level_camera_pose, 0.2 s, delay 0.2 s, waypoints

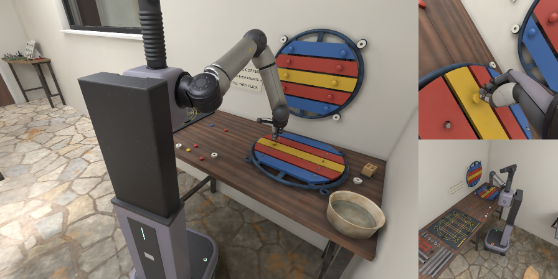R 324 516 879, 0 100 0, 41 0 91, 0, tips 13 36 103, 20 41 105, 5 41 104, -9 36 48. Base. Camera 594, 0 51 86, 100 0 0
R581629470500600500541500591000t500500500i500500500m500500500r500500500 B500500500

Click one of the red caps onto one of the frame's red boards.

R561632489500600500540500592030t500482501i500519501m500520501r500498507
